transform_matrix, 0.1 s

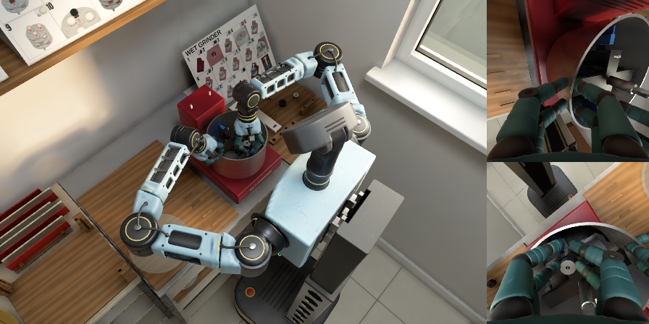R 347 -99 222, -15 12 -98, 66 75 0, 7, tips 19 -14 129, 19 10 128, -19 18 131, -19 -18 131. L 422 -11 213, -4 -46 -89, -9 -88 46, 0, tips 19 8 131, 19 -6 130, -19 -7 130, -19 7 130. Base. Camera -90 482 1311, 32 -41 -85, -78 -63 1
right matrix: -0.736 0.662 -0.145 0.347 0.650 0.750 0.124 -0.099 0.191 -0.003 -0.982 0.222; gripper: 0.007; thumb: 0.019 -0.014 0.129; index: 0.019 0.010 0.128; middle: -0.019 0.018 0.131; ring: -0.019 -0.018 0.131
left matrix: 0.996 -0.086 -0.038 0.422 -0.094 -0.883 -0.460 -0.011 0.006 0.462 -0.887 0.213; gripper: 0.000; thumb: 0.019 0.008 0.131; index: 0.019 -0.006 0.130; middle: -0.019 -0.007 0.130; ring: -0.019 0.007 0.130
base: 0.000 0.000 0.000

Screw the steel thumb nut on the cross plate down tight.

right matrix: -0.623 0.772 -0.124 0.349 0.758 0.636 0.145 -0.098 0.191 -0.004 -0.982 0.222; gripper: 0.028; thumb: 0.019 -0.022 0.131; index: 0.019 0.022 0.131; middle: -0.019 0.023 0.132; ring: -0.019 -0.023 0.132
left matrix: 0.996 -0.083 -0.037 0.422 -0.091 -0.880 -0.466 -0.012 0.006 0.468 -0.884 0.214; thumb: 0.019 -0.011 0.121; index: 0.019 0.021 0.113; middle: -0.019 0.019 0.114; ring: -0.019 -0.024 0.107
